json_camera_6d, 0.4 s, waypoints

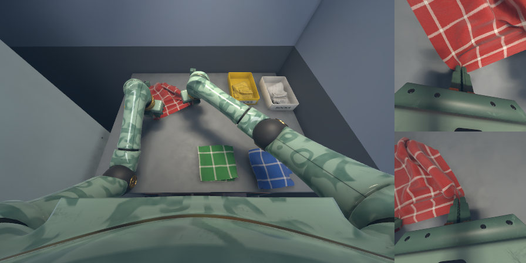R -33 -163 681, -18 2 98, 93 -32 18, 3. L -197 -84 653, 5 25 97, 99 14 -8, 2. Base. Head 0 60. Camera 1345, 0 -50 -87
{"right": {"position": [-0.033, -0.163, 0.681], "rotation": [-0.322, -0.946, -0.035, 0.930, -0.323, 0.176], "gripper": 0.003}, "left": {"position": [-0.197, -0.084, 0.653], "rotation": [0.159, -0.958, 0.237, 0.986, 0.142, -0.084], "gripper": 0.002}, "base": [0.000, 0.000, 0.000], "head": [-0.001, 1.049]}

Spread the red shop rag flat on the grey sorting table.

{"right": {"position": [-0.012, -0.197, 0.639], "rotation": [-0.291, -0.952, -0.091, 0.941, -0.302, 0.151], "gripper": 0.000}, "left": {"position": [-0.182, -0.136, 0.612], "rotation": [0.175, -0.979, 0.104, 0.983, 0.166, -0.082], "gripper": 0.002}, "base": [0.000, 0.000, 0.000], "head": [-0.001, 1.049]}
